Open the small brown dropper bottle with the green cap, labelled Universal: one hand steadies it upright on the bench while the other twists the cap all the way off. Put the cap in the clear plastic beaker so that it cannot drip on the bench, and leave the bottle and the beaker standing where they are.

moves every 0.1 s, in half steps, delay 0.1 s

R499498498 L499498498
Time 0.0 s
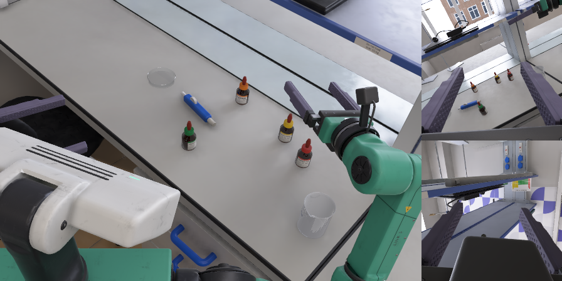C547 R556632414474516595404485477080e567689330 L458627377583507555551527418080e369683337

R499504498 L499504498
R499518496e500520500 L499518496e502520499
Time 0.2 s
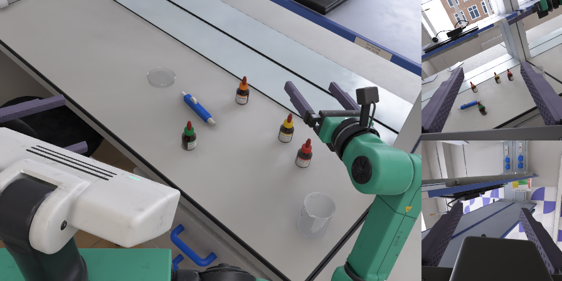C547 R556633414474516595404485477080e567689330 L458627377583507555551527418080e369682337

R499534496e500536500 L499536496e500538500
R497544499e500546500 L499546498e501550497
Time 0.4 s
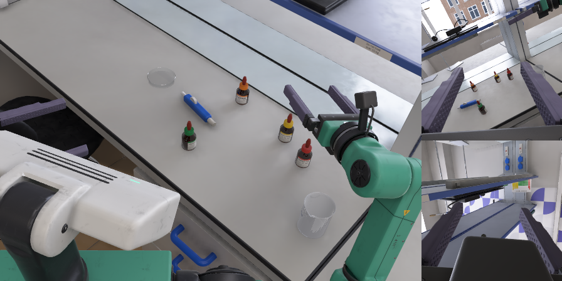C547 R556636414474516595404485477080e566691330 L458630377583507555551527418080e369684337

R497548499e495548498 L499550498e504552494
R499544498e496546499 L499544496e502548495
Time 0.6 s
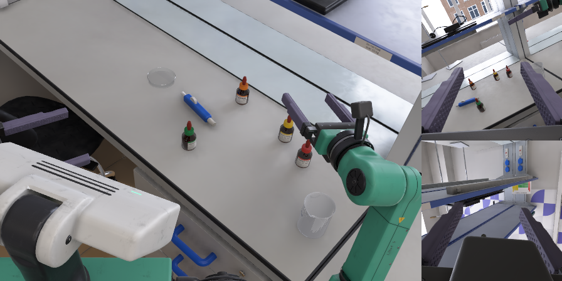C547 R556641414474516595404485477080e566696330 L458635377583507555551527418080e370690336

R492494496e501498502 L492500496500500500500
hold
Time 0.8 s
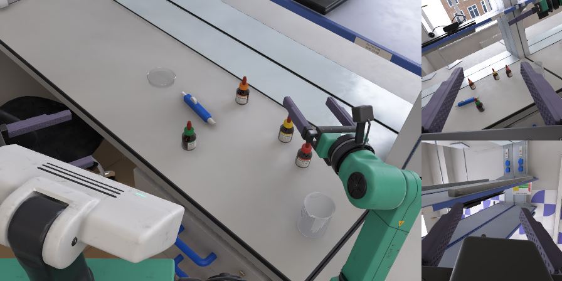C547 R557642414474516595404484477080e566698329 L459635377583507555551527418080e370691336

hold
L497498497
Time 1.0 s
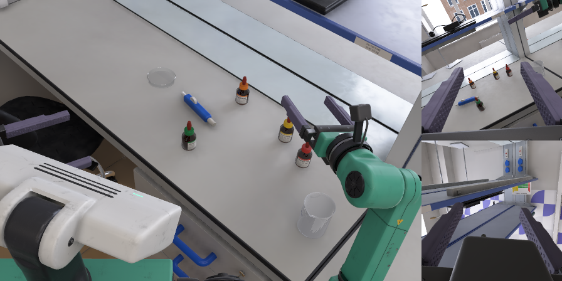C547 R556641414474516595404485477080e566698330 L458635377583508555551527418080e370691336

hold
R496498499498500501468 L496500499500500500482
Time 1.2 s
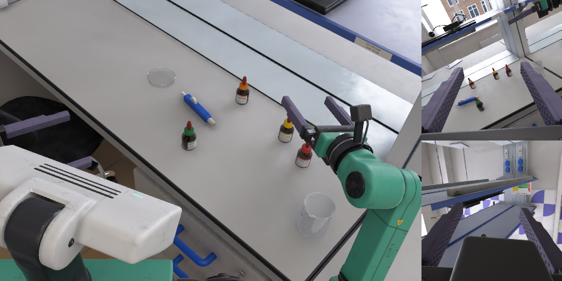C547 R556641414474516595404485477080e566698330 L458635377583508555551527418080e370691336

R491504505493498511500 L503506508494500500500
R481514513486496522500 L509516518487500498500
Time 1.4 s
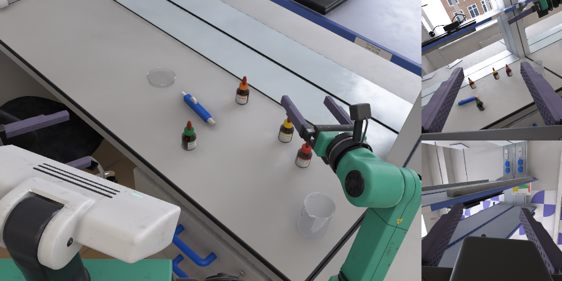C547 R556641414474517595404483477074e566698330 L458636378583508555551527418080e370691336

R470526523477494536500 L514528533476500498500
R461536533465492551500 L519542548467498497500
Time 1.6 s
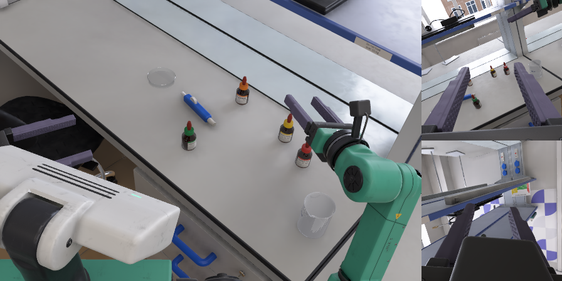C547 R553643416470520593407472476048e567697330 L459638380584511554551521417062e369690337

R450548543450494562500 L525556565461496497500
R442558546436498571500 L531566576456494496500
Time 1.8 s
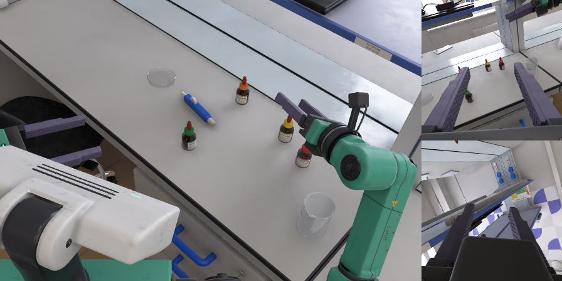C547 R549648420463527589416450480048e567695332 L462643386583517553552509415062e369688338

R439564545430506571500 L533572582455490499500
R440566540426512566500e505466538 L534578584460486501500e536502549
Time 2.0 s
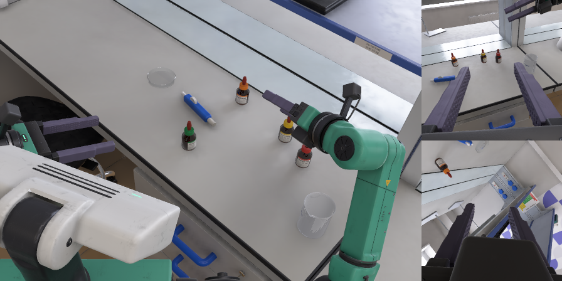C547 R542655426454538581433426496048e569691334 L465651395582525551554494416062e370687341

R442566533423518559500e497470546 L536582583465482504500e545508548
R442566529421522553500e487474553 L538584582470480506500
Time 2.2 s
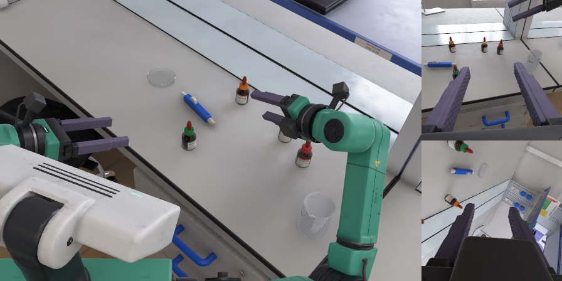C547 R536662430448548571452415522048e570687338 L469659405579533551558483421062e374687347

R444566526420528543500e478478559 L538586582476480504500
R443566524421534534500 L539590582479480501500
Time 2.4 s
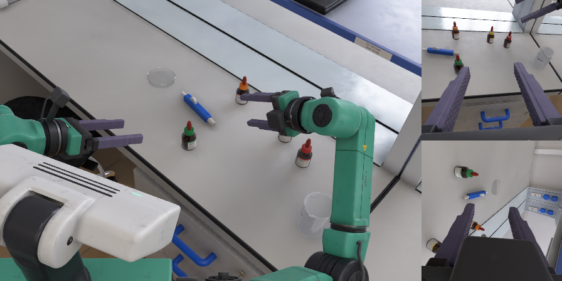C547 R530670434444557560471419551048e569684343 L474668414575540553564476427062e379688352

R444564522421538522500 L539592582485478501500
R445564519422542513500 L539592580492478503500
